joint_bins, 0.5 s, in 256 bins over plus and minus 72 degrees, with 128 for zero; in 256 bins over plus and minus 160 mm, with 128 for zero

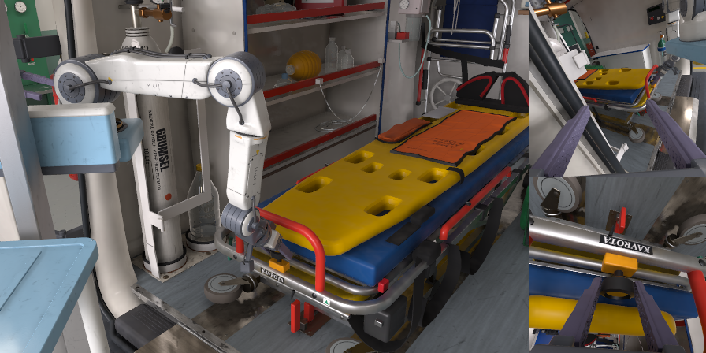R joints 110 80 107 -69 -46 -11, 306 -582 343, 57 -38 -73, 55 83 0, 45. L joints 14 40 116 64 86 10, 626 44 714, -14 -96 -24, -96 19 -21, 80. Torso joints 954. Camera -720 -496 985, 92 -5 -39, -6 -100 -2

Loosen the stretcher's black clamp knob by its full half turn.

123 139 141 171 92 117 111 128 128 128 128 128 128 255 128
